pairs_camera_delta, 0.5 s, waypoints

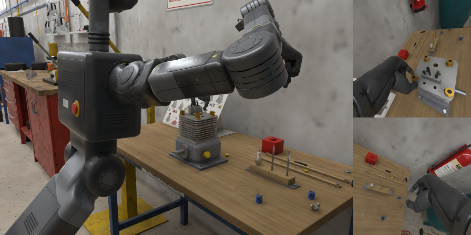R 303 -99 872, 1 97 24, 93 -10 37, 14, tips 14 27 124, 15 68 125, 7 43 74, -10 40 66, -22 39 59. L 99 -46 1261, -3 100 -1, -99 -3 14, 11, tips 16 -30 124, 15 -66 126, 7 -45 63, -10 -41 57, -22 -41 51. Base. Camera 1233, -1 -97 -24

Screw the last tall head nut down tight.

R: position x=+0 y=+0 z=+0 rotation rx=+0.0 ry=+0.0 rz=-0.1 thumb thumb_x=-1 thumb_y=-1 thumb_z=+1 index index_x=+0 index_y=+0 index_z=+0 middle middle_x=+0 middle_y=+1 middle_z=+0 ring ring_x=+0 ring_y=+0 ring_z=+0 little little_x=+0 little_y=+0 little_z=-1 | L: position x=+0 y=+0 z=-1 rotation rx=-0.5 ry=-52.1 rz=-13.0 grip=-5 thumb thumb_x=-1 thumb_y=-2 thumb_z=+1 index index_x=+0 index_y=+5 index_z=+0 middle middle_x=-1 middle_y=+1 middle_z=+12 ring ring_x=+0 ring_y=+1 ring_z=+9 little little_x=+1 little_y=+2 little_z=+9 | base forward=+0 left=+0 turn_left=+0.0
